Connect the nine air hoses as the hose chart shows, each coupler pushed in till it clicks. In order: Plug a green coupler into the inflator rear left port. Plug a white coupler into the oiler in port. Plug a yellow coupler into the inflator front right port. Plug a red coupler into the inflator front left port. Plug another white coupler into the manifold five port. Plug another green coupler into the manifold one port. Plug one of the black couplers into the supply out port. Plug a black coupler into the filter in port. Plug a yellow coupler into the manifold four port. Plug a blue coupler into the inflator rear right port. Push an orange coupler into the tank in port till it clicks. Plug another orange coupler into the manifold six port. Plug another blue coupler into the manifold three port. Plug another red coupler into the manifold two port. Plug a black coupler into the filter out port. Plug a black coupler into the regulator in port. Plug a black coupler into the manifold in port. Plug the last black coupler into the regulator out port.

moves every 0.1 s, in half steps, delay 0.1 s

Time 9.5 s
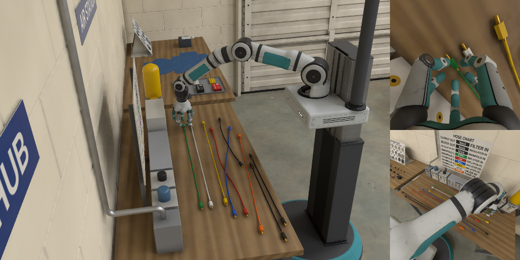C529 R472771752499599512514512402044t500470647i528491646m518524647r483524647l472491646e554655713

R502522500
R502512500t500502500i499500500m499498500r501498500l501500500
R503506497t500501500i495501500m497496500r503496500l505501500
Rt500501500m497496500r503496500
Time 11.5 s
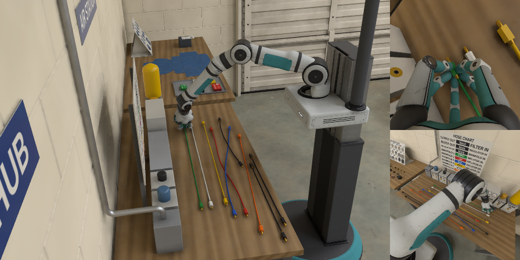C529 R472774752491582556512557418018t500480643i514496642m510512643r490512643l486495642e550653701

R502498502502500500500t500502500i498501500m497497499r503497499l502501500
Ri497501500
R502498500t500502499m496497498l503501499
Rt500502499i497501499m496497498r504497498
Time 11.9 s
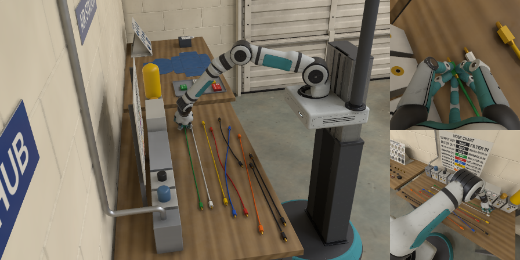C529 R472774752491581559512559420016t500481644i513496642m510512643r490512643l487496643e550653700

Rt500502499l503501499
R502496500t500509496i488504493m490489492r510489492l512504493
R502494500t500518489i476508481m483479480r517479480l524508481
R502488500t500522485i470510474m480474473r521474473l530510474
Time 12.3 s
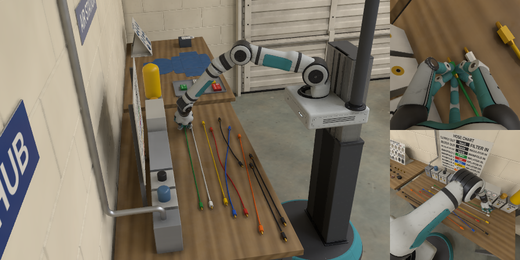C529 R472774751491581559512559420013t500484643i512496643m509510643r491510643l488496643e550653700

R502480500t500518487i471510474m479475473
R502470500498496500500m480476474
R504464499496490501500r520476474l529511474
R506464499494480499500
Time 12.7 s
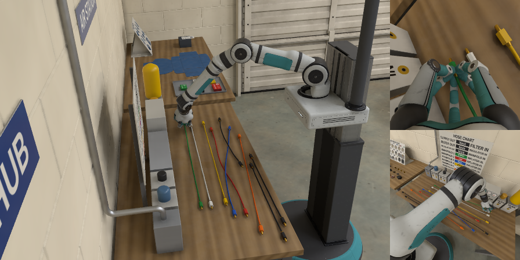C529 R472770751491581558513559420006t500489641i511496642m509508642r492507642l489496642e551650700

R506466499491470498500
R508468498490462500500
R511468493488456503500
R516470490488452503500
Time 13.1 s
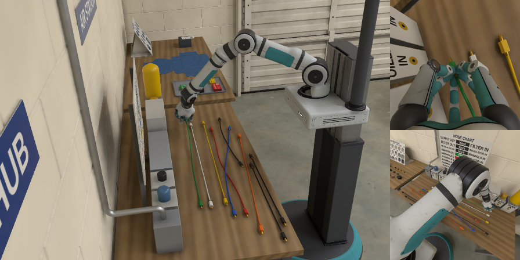C529 R472763751480584550530554422006t500489641i511496642m509507642r492507642l489496642e556639702

R517472486489450505500
R521476483491450506500
R522482479492450508500
R525490476494450510500
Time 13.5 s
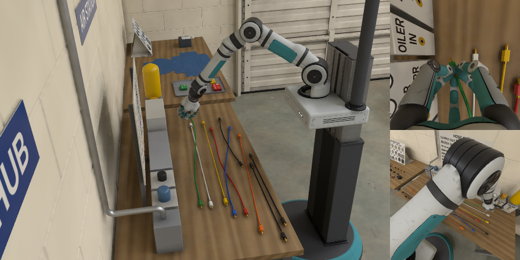C529 R475757747461586533555550433006t500489641i511495642m509507642r492507642l489496642e563627705

R527494473494452512500
R524500472495452515500
R521504468498452519500
R511508469499454521500
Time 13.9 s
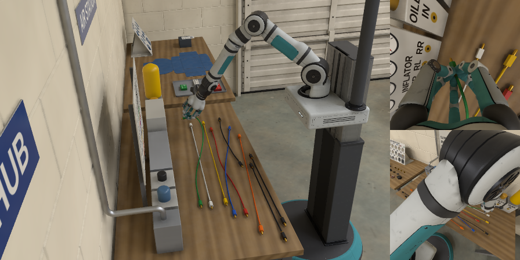C529 R479756742448584516570553452006t500491640i511496642m509507642r491507642l490496642e569622710

R500512471501456524500
R489516478502458528500
R482518484505460530500
R475518489505466530500
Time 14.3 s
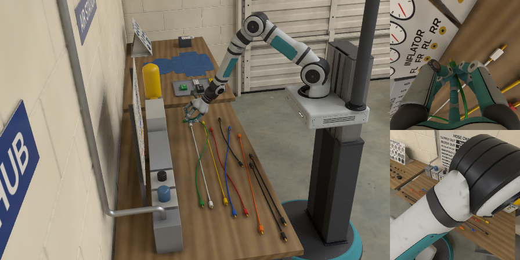C529 R479758735433574496572565477006t500491640i511496642m509507642r491507642l490496642e568625715

R467520491504474526500
R463520492504484518500
R464518494
R472512494
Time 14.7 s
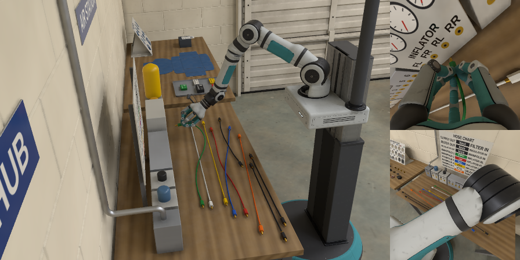C529 R472762732422560482562579495006t500491640i511496642m509507642r491507642l490496642e564636720

R483506496
R491502498
hold
hold
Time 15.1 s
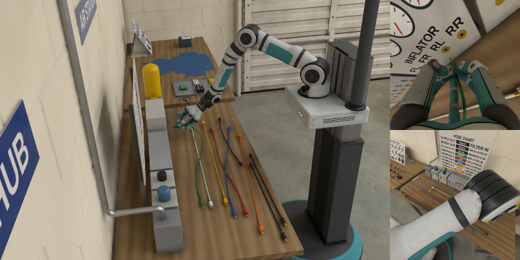C529 R466764731421559481560580496006t500491640i511496642m509507642r491507642l490496642e562640720

R502498500
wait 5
R494496499498502509500
R487494499495504515500
R485494499494504518500
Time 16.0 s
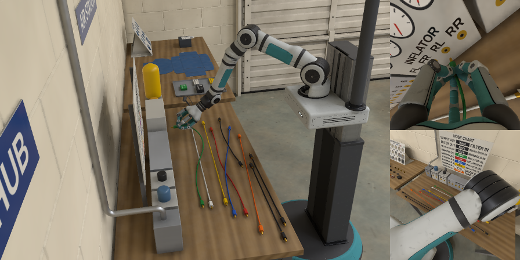C529 R466764731420557482559581496006t500491640i511496642m509507642r491507642l490496642e561640720

R484492500496504517500
R487498497496502511500
R488500494
R493502495500500502500
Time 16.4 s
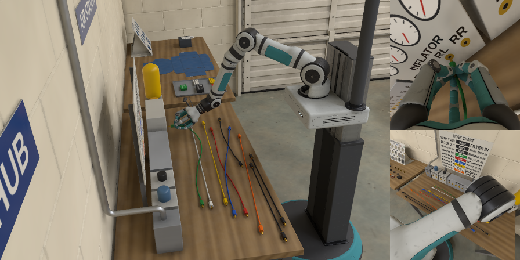C529 R462764731414547482549587491006t500491640i511496642m509507642r491507642l490496642e560645720

R497502495
R499502494
R497502497
R496500499
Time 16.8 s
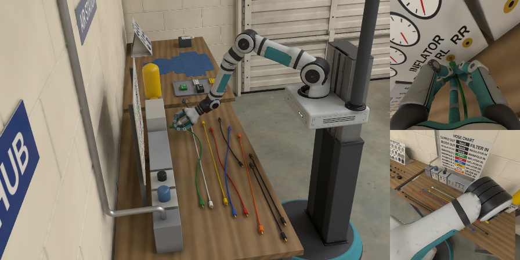C529 R460764730413547482549587491006t500491640i511496642m509507642r491507642l490496642e559646720

R494496499
R492496500
R491496498
hold
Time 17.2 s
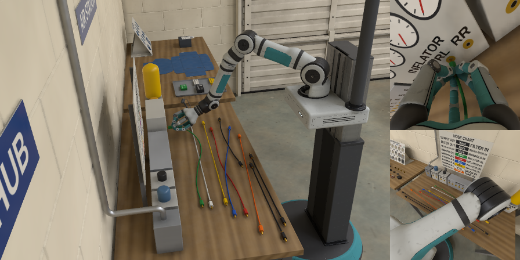C529 R459765730413547482549587491006t500491640i511496642m509507642r491507642l490496642e559647719

R496496499
hold
hold
R491496498
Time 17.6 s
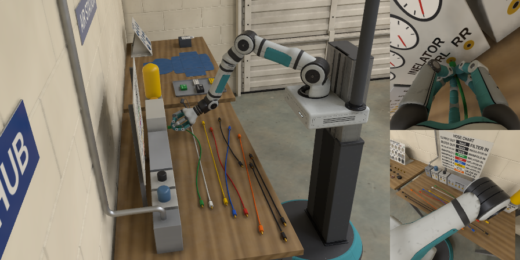C529 R458765730414547482549587491006t500491640i511496642m509507642r491507642l490496642e558647719

R485496495
R483496496
R479494497
R476494495
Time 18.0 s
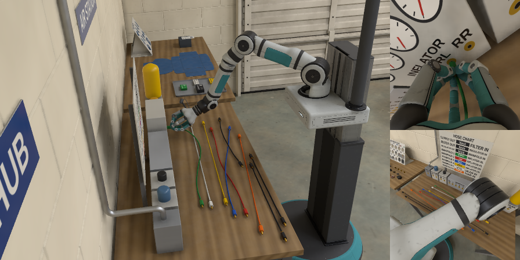C529 R457765730414547482549587491006t500491640i511496642m509508642r491508642l490496642e558648719

R481494496
R481492496
hold
R481492496
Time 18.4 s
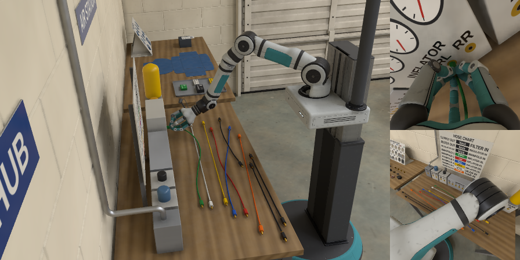C529 R456764730414548482550586491006t500491640i511496642m509508642r491508642l490497642e558648718

hold
hold
R492494500t500512491i474509478m481479477r518479477l526508478
R502496501t500500499i489504492m491492491r509492491l510503492
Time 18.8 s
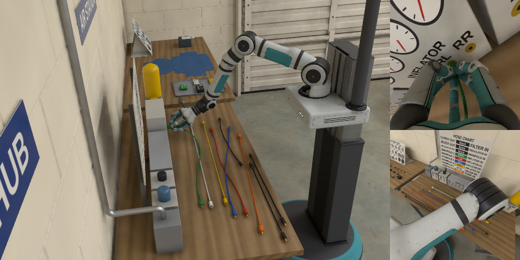C529 R456764730414548482550586491006t500491640i511496642m509508642r491508642l490497642e558648718

R509498502t500485505i510497502m503510502r496510502l490497502
R513494501t500480507i518495505m508517505r491517505l482494505
R527482502t500479506i520494505m509519505r490519505l480494505
R540466505500502500500t500490503i513496504m507512503r493512503l487496504
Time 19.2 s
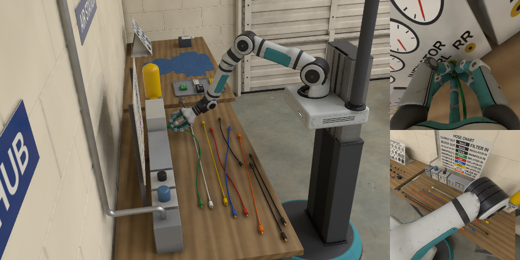C529 R456764730414547482549587491015t500483642i514495642m510511642r490511642l486495642e558647719

R546454506500508492500t500498501i504499501m503504501r497504501l495499501
R546450504498516484500t500501500
R537452502498528474500m500499500r500499500l501500500
R531458501496538466500
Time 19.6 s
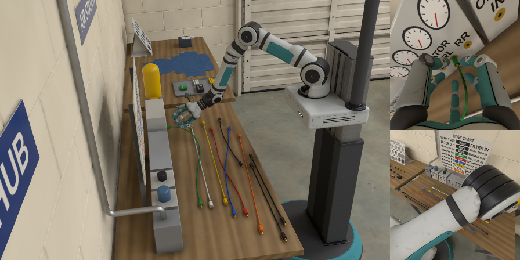C529 R465757732415550486552585489046t500469647i529491647m518525647r482525647l471491647e563635717

R528460504494542464500
R527466510492544465500
R527474518490544467500
R524482523489546470500
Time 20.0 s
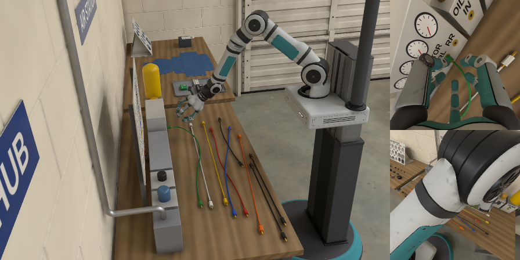C529 R472749733427568505564571470045t500470646i529491647m518525647r482525647l472491647e570620708

R519492530487548470500
R514500534487548472500
R510506537488548474500
R509508539490550476500
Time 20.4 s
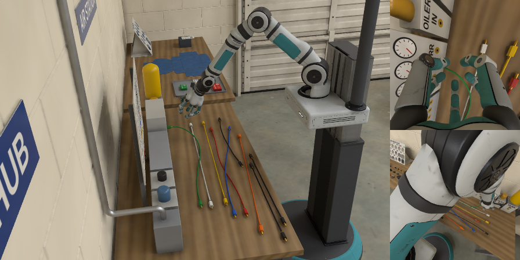C529 R477748740451585521561550439045t500470646i529491647m518525647r482525647l472491647e571617705

R508512535488550476500
R508516533484550477500
R507520529482548477500
R506522525481546480500
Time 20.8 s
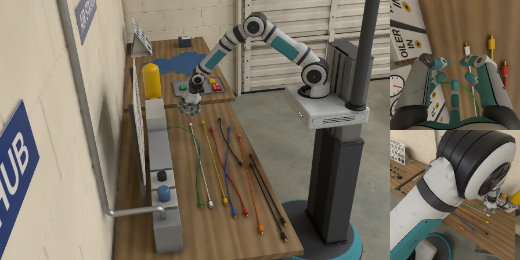C529 R479751748476594525542533415045t500470646i529491647m518525647r482525647l472491647e566624707

R506522519479540482500
R505524513482532486500
R504528509488520491500
R503532505493512495500
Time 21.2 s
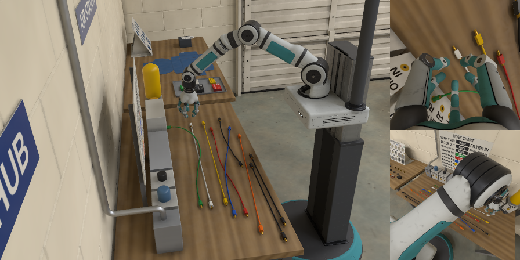C529 R481756752495599516518516403045t500470646i529491647m518525647r482525647l472491647e561634711

R502524502
R502514500
R500504500
R502502500
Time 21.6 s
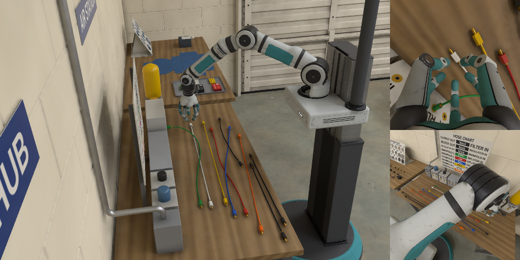C529 R481762753498599513513513402045t500470646i529491647m518525647r482525647l472491647e559640713

hold
hold
hold
R504516501
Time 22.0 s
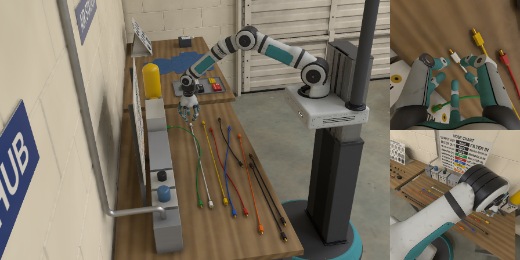C529 R481762753498599513513513402045t500470646i529491647m518525647r482525647l472491647e559640713

R507534505
R510544506
R508540506500498500500
R507538503
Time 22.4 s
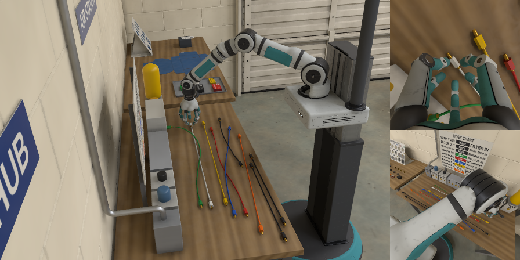C529 R482770754498599513513513402045t500470646i529491647m518525647r482525647l472491647e558644714

R504532501
R502522500
R502514500t500501500i498500500m499498500r501498500l502501500
Rt500500501i495501500m497495500r503496500l505502500
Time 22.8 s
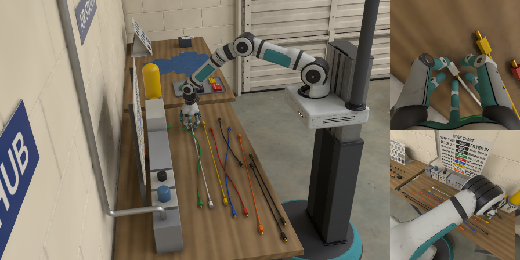C529 R482776754498599513514513402045t500469647i529491647m518525647r482525647l472491647e556648715

Rt500501500r503496500
Rt500501500i495502500m497496500r503496500l505502500
Rt500503499i497501499m498498499r502498499l503501499
Rt500506498i494502497m496495497r504495497l506502497
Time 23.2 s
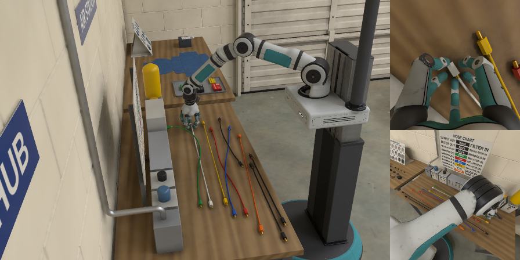C529 R482776754498599513513513402038t500470647i524492647m515520647r485520647l477493647e556649715

Rt500508497i492503495m495493495r505493495l508503495
Rt500508497l507502496
Rt500507498i495502498m497496498r503496498l505501498
hold
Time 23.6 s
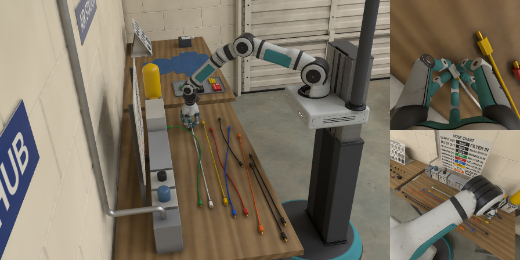C529 R482776754498599513513514402027t500473645i516495642m511515643r489515643l484495642e556649715

R503502495502500500500
R505500493519500502500t500507498
R506494490536500504500i499500500m497496499r502497499l501501500
R506490488545500506500m497496498r503496499
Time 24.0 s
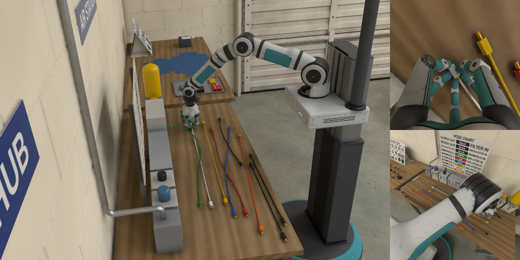C529 R482776754497597523513523404026t500475646i514496642m511515644r489515643l486495642e556648713

R504488489547500508500i498500499m497495497r503496498l502501499
R502490489545500506500t500504499m497496498r503496498
R502494489538500506500i498501499l502501499
R501496494526500504500i498501500r503498499
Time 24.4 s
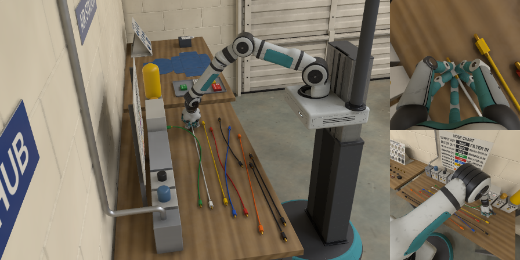C529 R483774753493585552511553416018t500481644i513495642m510512643r490512643l487496642e554645704

Ri498501500m497498499r503498499l502501500
Rt500501500i498501500l503501500
Rm496497498
R502498500t500502500i497501499r504497498l503501499
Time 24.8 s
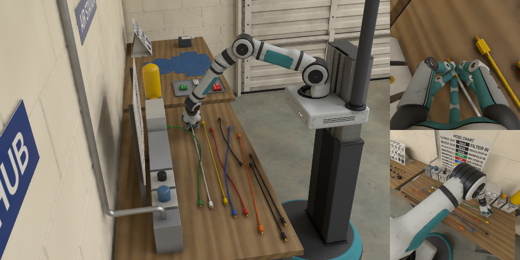C529 R483774753492581559511559420016t500482643i512496643m510511643r490511643l488496643e552646701

hold
R502496500t500509495i486505492m489488491r511488491l514505491
R502494500t500519488i475509480m482477479r518478479l526509479
R502486500t500521485i470510474m479474473r521474473l530510473
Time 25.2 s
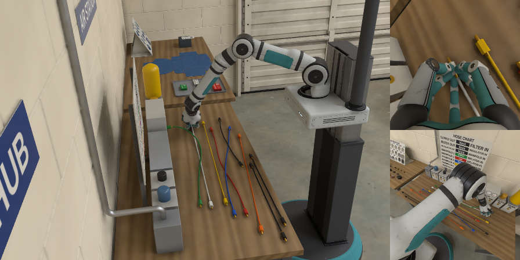C529 R483774752492581559511559420011t500487642i511496642m509510643r491510643l489496643e552646701

R502478500t500518487i470510473l530511473
R502470502500496500500m479476474
R502466502498488498500l530511473
R503464503493478497500
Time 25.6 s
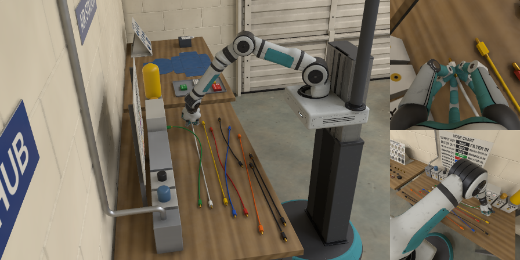C529 R483770752491581559512559420007t500490640i511496642m509507642r491508642l489496642e554642701

R503466505491468498500
R504468509490460500500
R505468511490454502500
R504468518491450504500
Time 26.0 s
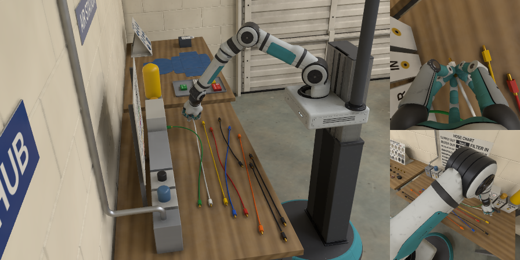C529 R482762754478584549533554423006t500490640i511496642m509507642r491507642l489496642e559633703

R501470524491450504500
R501476531494450508500
R500484535496450509500
R500494535498452511500
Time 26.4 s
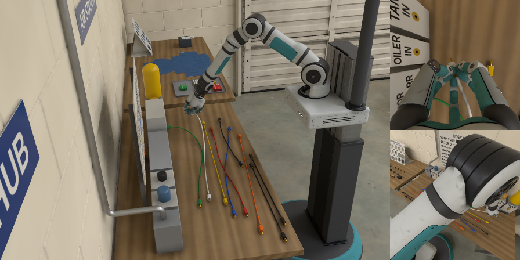C529 R482757758459585533558552437006t500490640i511496642m509507642r491507642l489496643e566625711

R494498536501454514500
R491504531504454516500
R486506528506454519500
R480508521509454521500
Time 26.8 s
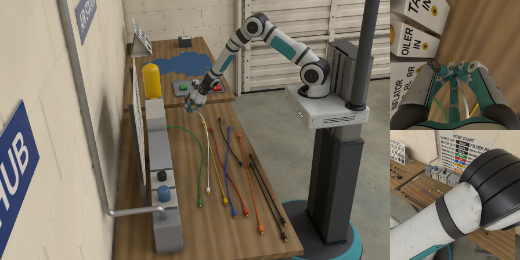C529 R480757764444581519569558458006t500490640i511496642m509507642r491507642l489496643e570627720

R477510516509454522500
R474512510512454524500
R475512508512456524500
R474514502511462522500
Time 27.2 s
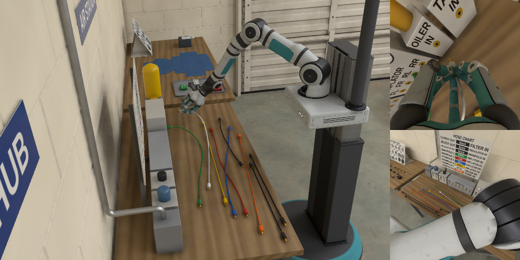C529 R473759768427568500568573491006t500490640i511496642m509507642r491507642l489496643e570635729

R469516499510470518500
R464516496507482513500
R464516494502492508500
R472512494
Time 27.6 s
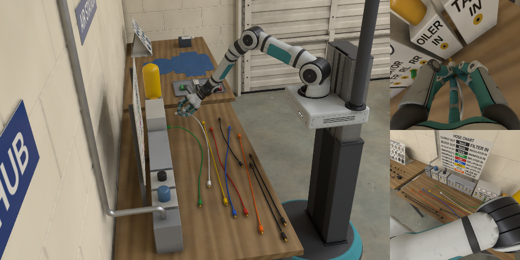C529 R466763768421560490560580507006t500490641i511496642m509507642r491507642l489496643e568646734

R483506496
R491500498
hold
hold
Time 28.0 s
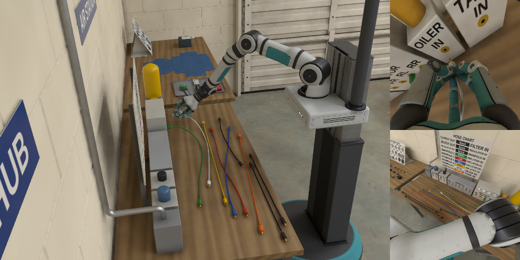C529 R462765767420559489559581507006t500490641i511496642m509507642r491507642l489496643e566651734

hold
hold
hold
R502496498
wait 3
R493494497499502504500
R485492497495502507500
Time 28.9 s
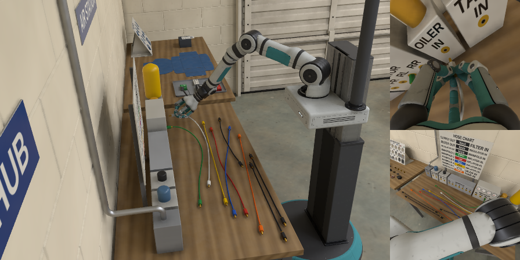C529 R462765767420559489559581507006t500490641i511496642m509507642r491507642l489496643e566651733

R483492496494504510500
R483492496494504510500
R485496495495502507500
R488500494
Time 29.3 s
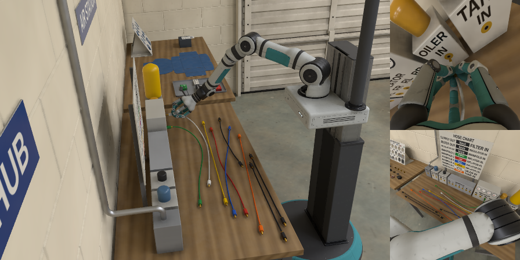C529 R457763767416553489553585502006t500490641i511496642m509507642r491507642l489496643e565653733

R495502495
R497500495
R497502497
R497502497
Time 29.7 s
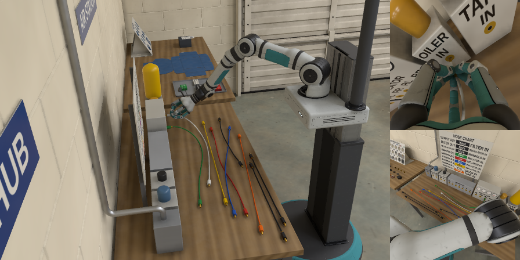C529 R455764766416553489553585502006t500490641i511496642m509507642r491507642l489496643e564655733

R497500497
R495496497
R493496497
R491496498
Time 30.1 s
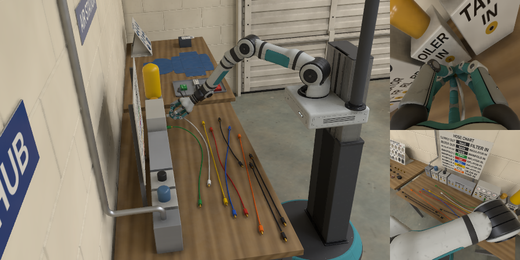C529 R454765765416553489553585502006t500490640i511496642m509507642r491507642l489496643e563656732

hold
R496494499
hold
hold
